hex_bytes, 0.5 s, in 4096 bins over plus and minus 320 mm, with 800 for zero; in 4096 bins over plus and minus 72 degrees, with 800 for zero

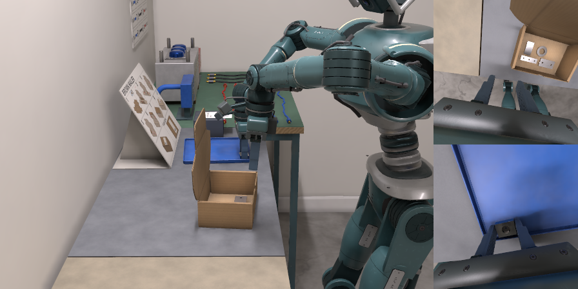R 80 709 1892, -1 100 0, -7 0 100, 39. L 82 527 1351, -9 100 1, 11 0 99, 45. Base. Camera 727, -1 34 94, 100 2 0

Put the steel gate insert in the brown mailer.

800800771800800800FFF800800800800800800986800800800
